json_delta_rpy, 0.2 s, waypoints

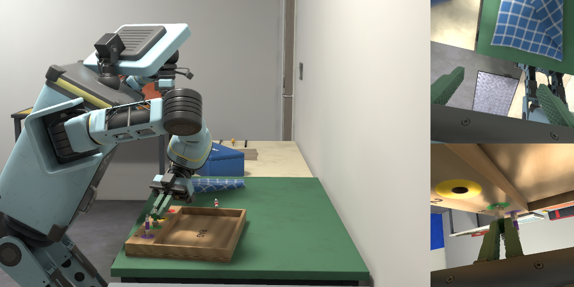R 296 -256 73, -35 -76 -55, 91 -41 -1, 9. L 255 387 270, 0 0 -100, 0 -100 0, 110. Base. Camera 506 -1806 557, -3 98 -18, 100 3 0

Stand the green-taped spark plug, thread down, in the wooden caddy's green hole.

{"right": {"position": {"x": 0.1, "y": 0.0, "z": -0.6}, "rotation": {"roll": 0.2, "pitch": -0.1, "yaw": 0.0}, "grip": 0.00}}
